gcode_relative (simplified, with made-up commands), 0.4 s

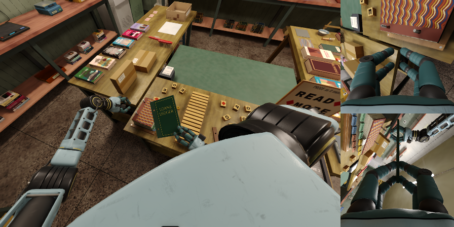R 268 -171 217, 93 37 3, -26 60 76, 0, tips 19 -5 130, 19 8 131, -19 7 131, -19 -7 130. L 596 2 149, 27 -54 -80, -63 53 -57, 11, tips 19 13 131, 19 -14 131, -19 -14 131, -19 14 131. Base. Head -30 60. Camera 110 -35 740, 43 -25 -87, -50 -87 0

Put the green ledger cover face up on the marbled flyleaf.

T1 G91 G1 X73.4 Y50.3 Z-10.2 A20.4 B-1.0 C-10.8 S0.0
T1 M100 (thumb) 0.1 -1.0 1.4
T1 M100 (index) 0.0 -0.8 -1.3
T2 G91 G1 X-0.1 Y0.4 Z0.1 A0.0 B0.0 C0.0 S11.3
